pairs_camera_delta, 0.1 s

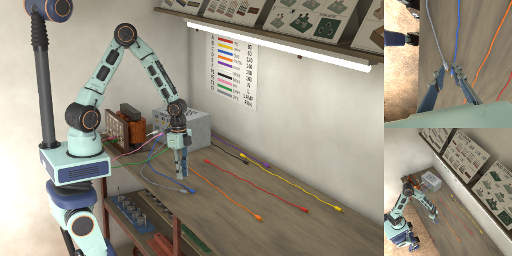R -40 188 2247, 7 96 27, 58 -26 77, 25. Base. Camera 966, -1 -95 -31

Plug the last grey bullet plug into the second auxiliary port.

position x=+10 y=+13 z=-16 rotation rx=-0.4 ry=-1.5 rz=-0.9 | base forward=+0 left=+0 turn_left=+0.0
